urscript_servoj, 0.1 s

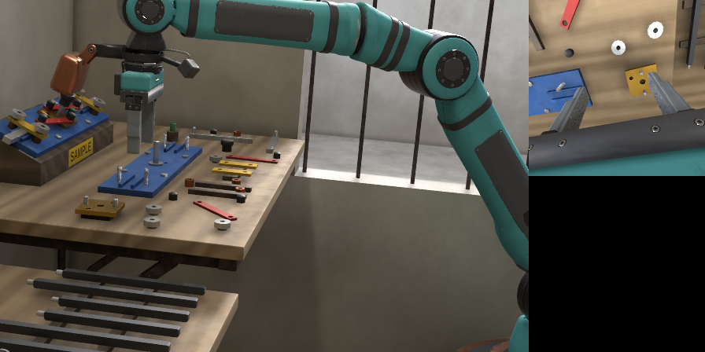R joints -32 31 55 0 93 23, 818 477 125, 0 0 -100, -15 99 0, 82. Camera 250 1839 447, 24 -94 -24, -96 -26 7
servoj([-0.5631, 0.5449, 0.9639, -0.0013, 1.6303, 0.4092])
rq_move(65)

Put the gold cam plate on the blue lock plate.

servoj([-0.5823, 0.6709, 0.8152, -0.0019, 1.6453, 0.4022])
